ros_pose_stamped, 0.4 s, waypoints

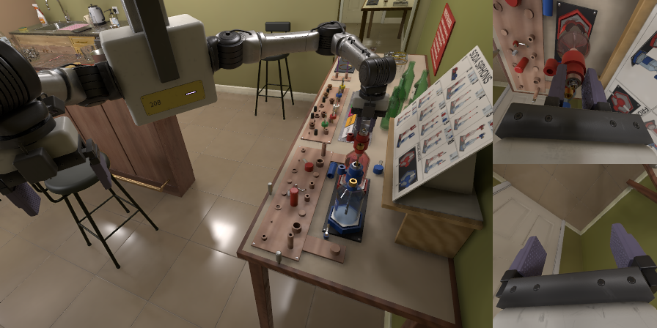R 567 -253 485, 0 0 -100, 0 100 0, 94. L 453 500 263, 0 0 -100, 76 65 0, 25. Base. Camera 957 -108 751, -71 27 -65, 43 89 -10
right_pose: {position: {x: 0.5671, y: -0.2533, z: 0.4851}, orientation: {x: 0.000, y: 1.000, z: 0.000, w: 0.000}}
right_gripper: {position: 0.0940}
left_pose: {position: {x: 0.4530, y: 0.5003, z: 0.2628}, orientation: {x: -0.421, y: -0.907, z: -0.001, w: 0.001}}
left_gripper: {position: 0.0252}
base: {forward: 0.0000, left: 0.0000, turn_left: 0.000}

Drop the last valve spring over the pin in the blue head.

left_pose: {position: {x: 0.4514, y: 0.4960, z: 0.2909}, orientation: {x: -0.421, y: -0.907, z: 0.001, w: -0.003}}
left_gripper: {position: 0.0392}
